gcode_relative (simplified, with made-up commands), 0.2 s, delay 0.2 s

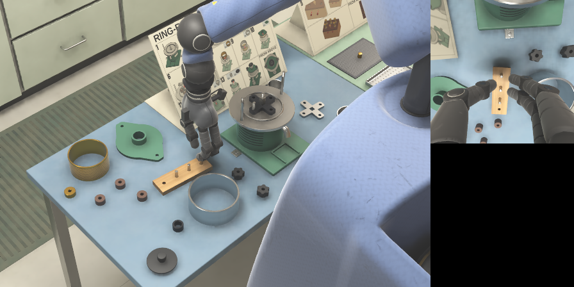R 716 -116 84, -2 0 -100, -100 -2 2, 22, tips 0 -23 177, 15 22 179, -15 21 178. Base. Camera -312 582 1360, 57 -41 -71, -58 -82 1

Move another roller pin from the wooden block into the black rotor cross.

G91 G1 X-0.2 Y0.7 Z-2.9 A0.0 B0.0 C0.0 S21.6
